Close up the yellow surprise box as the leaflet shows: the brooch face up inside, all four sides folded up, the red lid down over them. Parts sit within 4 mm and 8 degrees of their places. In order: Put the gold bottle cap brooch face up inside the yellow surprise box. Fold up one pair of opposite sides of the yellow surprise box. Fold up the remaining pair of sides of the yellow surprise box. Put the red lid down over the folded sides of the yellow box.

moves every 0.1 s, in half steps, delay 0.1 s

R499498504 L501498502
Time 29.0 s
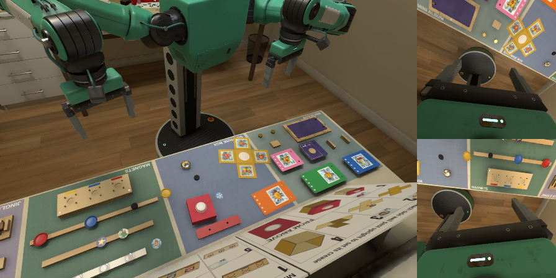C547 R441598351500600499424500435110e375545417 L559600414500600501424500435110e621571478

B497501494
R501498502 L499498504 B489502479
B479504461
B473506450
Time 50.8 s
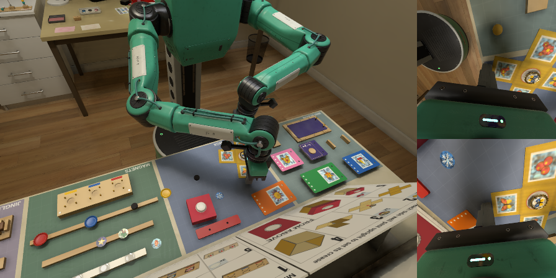C547 R538655349500600494496506600000e454615390 L536656403500600507504507400000e602594464

R499500509 L499500496
R501498508 L500498494
R500492506 L499492496
R500484506 L501484496498500501500
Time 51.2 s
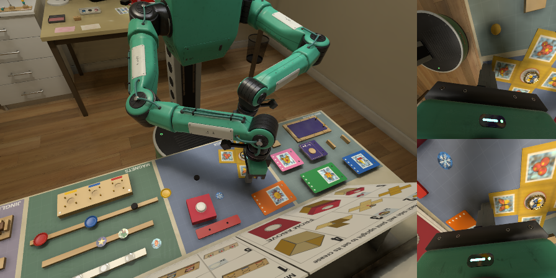C547 R538655350500600494496506600000e453615390 L536656402500600508504508400000e602594464

R499474511504500501500 L501474496494500500500
R501468515509500501500 L502466493489500499500
R501464521511500501500e511480496 L501462485489500499500
R501466521511500501500 L502466482490500501500
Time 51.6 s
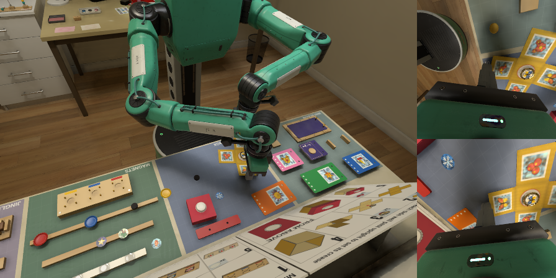C547 R537651351499600496496504600000e454613390 L536652401500600505503505400000e603592464

R501490508 L501492496
R501518491 L500518513
R501530485 L500530517
R502530487 L501528516
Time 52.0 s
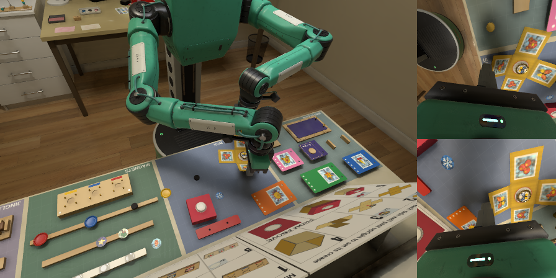C547 R538649352499600500496500600000e455611389 L536650401499600501503501400000e604591465

R500522494 L500522513
R500514500 L500516506
R499506503 L499508503
hold
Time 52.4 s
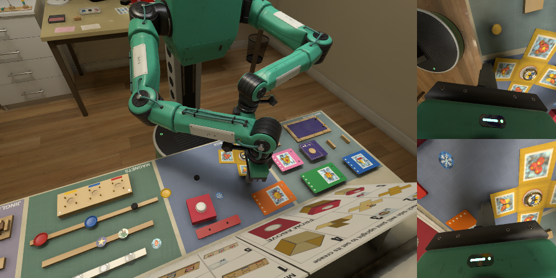C547 R538654350499600501496499600000e456613390 L536655403499600500503500400000e605594466

hold
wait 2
R501496504 L499498498
R501494508503498501500 L500496494497498499500
R500484513517498500500 L501484489483498500500
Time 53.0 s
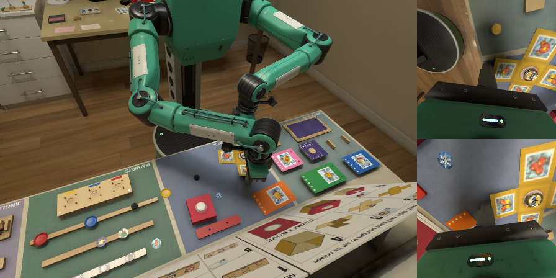C547 R538655350499600501496499600000e456614390 L536656402499600500503500400000e604594466

R499474515530500500500 L500474487468500498500
R497468522537500502500 L499468484461500498500
R494468525539500502500 L495468480461500498500
R488472527539500502500e525472498 L490472478461500498500
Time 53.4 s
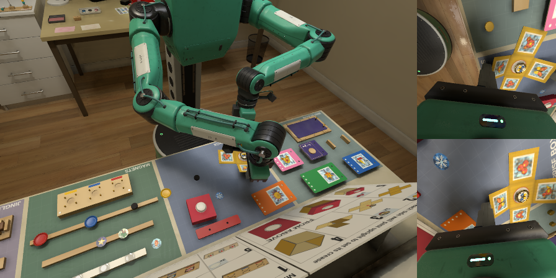C547 R538651352499599516495484599000e460611391 L536652400500599485504485401000e608591468

R484476529539500502500e516466497 L487476475461500498500e508490506
R481480530537500502500e512474498 L484480472463500498500
R479486532535500503500e506480500 L483486470466500499500
R478492533526500502500e490488495 L483494468475500500500
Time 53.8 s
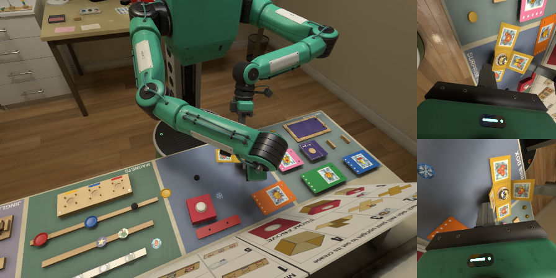C547 R535645358497588547496453588000e463606390 L533646393502589454503454411000e610589469

R479496532515500499500e474494492 L483498468485500499500
R479502532506500500500e466498493 L484502472
R481506530e468496492 L485506474498500501500
R486508528e475494494 L488508479498500501500
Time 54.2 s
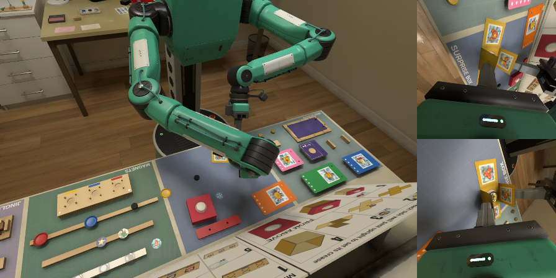C547 R531645364497582558496442581000e457604388 L530646387502582443503443418000e606591467

R493510523e484498497 L494510483
R497506516e494500500 L499506490
R498502507e504494499 L499502498
R500496494e511486501 L499496511
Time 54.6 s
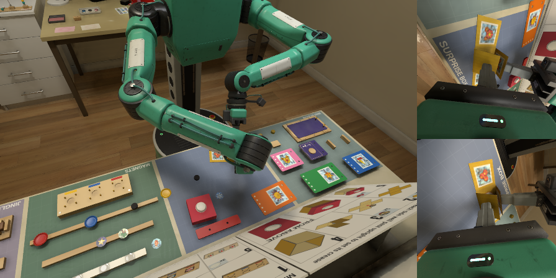C547 R528647369497581558496442581000e451604387 L528648382502582443503443418000e603592465

R500492481e521480499 L500494523
R502492470496500499500e529474498 L500494536504500501500
R502498463492500501500 L500498542509500501500
R503508461485500501500 L499506545513500500500
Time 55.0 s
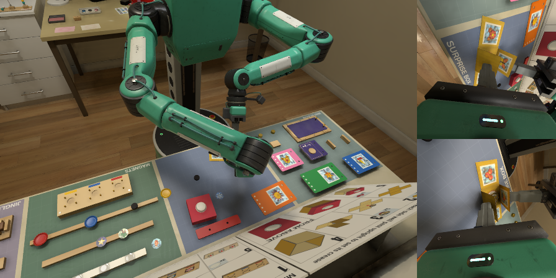C547 R528646365497582557496443582000e453599387 L527648386502583444503444417000e605592466

R501516460483498500500 L499516545515500501500
R496508465484496497500 L501510540516504499500
R495498472486492496500 L505500532514508497500
R487494486487482492500 L512494521513518494500
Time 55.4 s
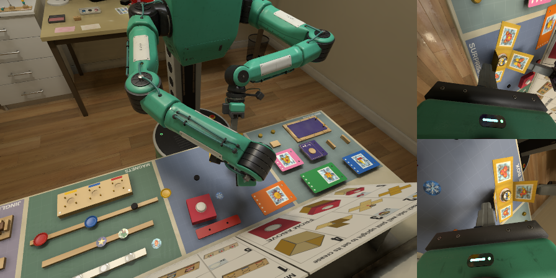C547 R528649356497587549495451587000e456597387 L527650395501588453502453412000e607591467

R480496496490474489500 L518496511511528490500
R477496500492470488500 L523496505511532488500
R477496500492468488500 L525496504511532488500
R475496500490468489500 L525496504511532490500
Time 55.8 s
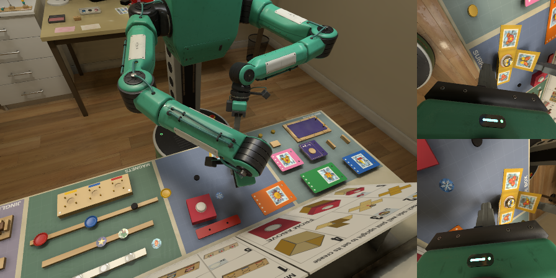C547 R525648354496591541476459588000e451596386 L531649397500592460483461409000e609588469

R475494500490468489500e471488495 L524494502509532490500
R477494500491468486500e469488496 L522494503509532489500
R477494501491468486500e468500498 L523496505511532488500
R478496503492468488500e470502500 L524496502511532488500
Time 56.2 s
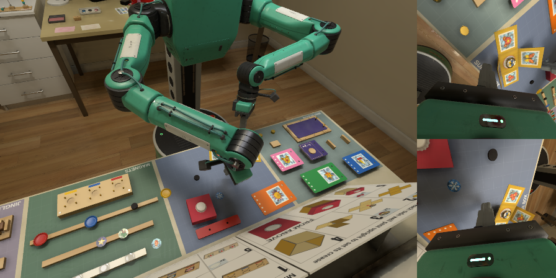C547 R519647353495594533452469582000e443594385 L536649398498595468458470414000e611585471

R478496503490468489500 L523496500511532488500
R481496507490470489500 L523498499511530490500
R481496511492470490500 L521496495509530490500
R478498516494468494500 L523498488510532492500
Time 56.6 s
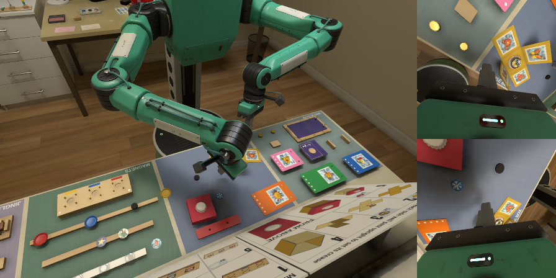C547 R515647354497597524431480570000e435594385 L541648397500597476437481425000e611583471

R474496522492466496500 L525498481510532492500
R474496530491466499500 L525498474510532492500
R476498534491466499500 L524498473510534492500
R478498535491466499500 L522498471511534494500
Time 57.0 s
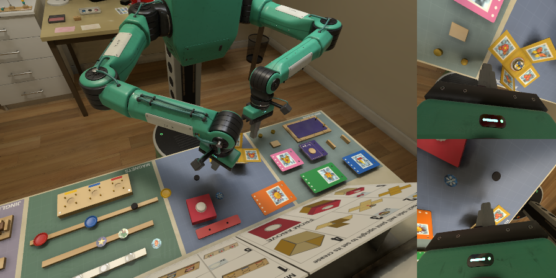C547 R510647357496598519417486554000e427594385 L546648394500598483422490439000e610582470

R478498535492466501500 L523498469511534494500
R477498538494466500500 L523498469511534494500
R479500537493466498500e476496504 L522498471510534492500
R480504534493466498500e472494505 L519502470510534492500
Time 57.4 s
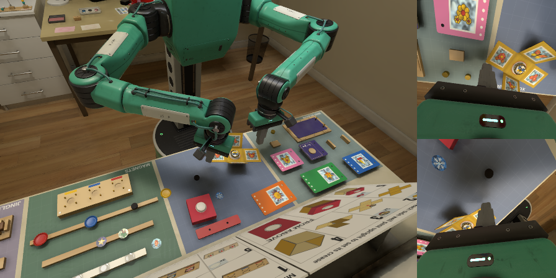C547 R504647365492599509405490528000e420594386 L551648386501600492407498463000e605582466

R484508533491466499500 L517508471510532492500
R491518530493466498500 L512520475510532492500
R496524527494470500500 L505524479509530495500
R500516517496482499500 L502516489505518496500
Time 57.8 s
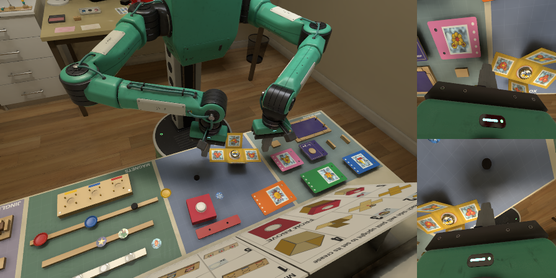C547 R501649371492600502401492506000e414593388 L554650380505600498401505485000e597584461

hold
hold
hold
R506506506 L501508508
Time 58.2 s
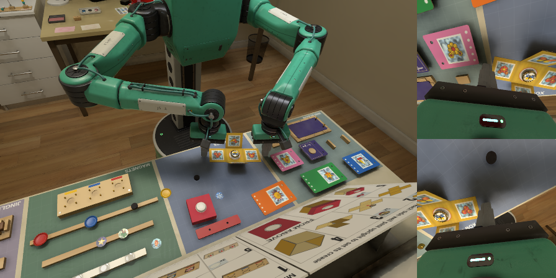C547 R501652374492600499400492495000e413594388 L555653377507600501400507496000e594585459

R510514511 L501518515
R510514511 L500518513500498500500
R506508506 L499510504
R503504503 L496502501
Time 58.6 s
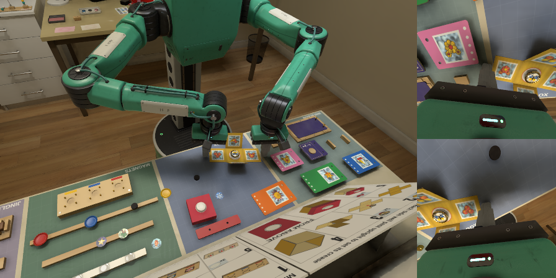C547 R502655375492600499400492495000e415596388 L555656379507600501400507496000e596586460

R505500502 L494500502
R507498502500498500500 L492500503
R507496502 L492498503
R505490502 L494490502
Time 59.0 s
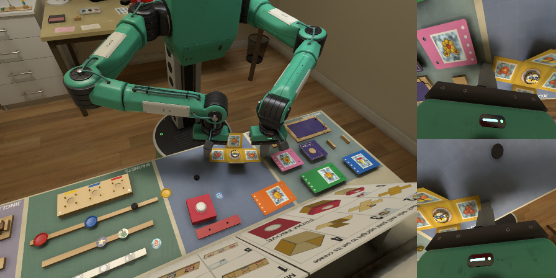C547 R503655375492600499400492495000e416596387 L554656379508600501400508495000e595587459

R505482502 L494482502
R508474504499500496500 L492474503498500505500
R510468503499500492500 L491468503499500509500
R516464503501500489500 L484464501499502511500
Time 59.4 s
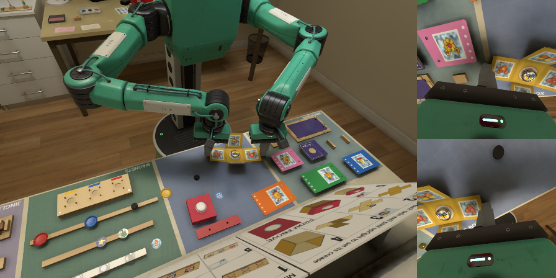C547 R504652375493600499400493495000e416595387 L553654379507600501400507495000e595585460

R518466504501500489500 L481466500499502511500
R505490502 L494490502
R490516501 L511518502
R484530501e487510505 L518530504
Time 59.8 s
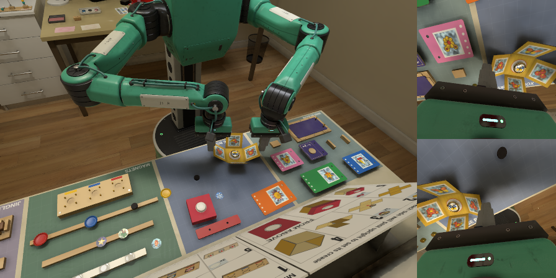C547 R506646375499600499400499495000e415594388 L551648379501600501400501496000e596584460

R486530503e491506503 L516528503
R491522503 L510522503
R494514502 L505516502
R498506501 L503506503
